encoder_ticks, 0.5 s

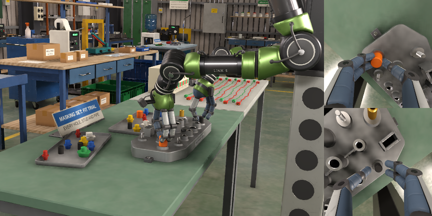R joints -28 -29 116 15 -56 135, 298 -110 68, 9 -19 -98, -43 -89 13, 31, tips 0 -24 145, 12 24 147, -12 23 146. L joints 12 -31 117 29 -63 125, 300 225 71, -6 3 -100, 82 -57 -7, 14, tips 0 15 143, 12 -16 146, -12 -17 146. Torso joints 818. Base. Camera -223 1313 430, 43 -88 -22, -90 -44 3
1726,1715,3364,2217,1412,3583,31,0,-24,145,12,24,147,-12,23,146,2188,1698,3379,2383,1326,3472,14,0,15,143,12,-16,146,-12,-17,146,818,0,0,2048

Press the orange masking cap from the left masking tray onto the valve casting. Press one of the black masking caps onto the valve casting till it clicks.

1912,1718,3388,2384,1261,3415,31,0,-24,145,12,24,147,-12,23,146,2188,1697,3384,2383,1324,3474,0,0,-16,125,12,12,132,-12,12,132,819,0,0,2048
